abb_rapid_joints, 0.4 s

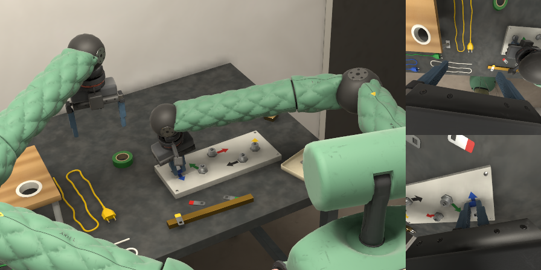R joints 95 8 -99 84 82 -87 -113, 821 162 849, 20 -14 -97, -15 97 -17, 15. L joints 120 57 -105 101 108 -97 43, 752 368 1097, 0 0 -100, 0 -100 0, 110. Torso joints 532. Camera -665 493 2046, 78 -22 -58, -30 -95 -6
T_ROB_R: MoveAbsJ [95.3,8.1,-99.4,84.4,82.4,-86.8,-112.7], vmax, fine, tool0;
T_ROB_R: g_MoveTo 14.8;
T_ROB_L: MoveAbsJ [120.4,56.9,-104.9,101.1,107.6,-97.3,43.2], vmax, fine, tool0;
T_ROB_L: g_MoveTo 110.0;
Set_torso [531.9];

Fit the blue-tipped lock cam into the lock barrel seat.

T_ROB_R: MoveAbsJ [95.2,8.0,-99.6,83.7,82.1,-86.8,-113.3], vmax, fine, tool0;
T_ROB_R: g_MoveTo 0.0;
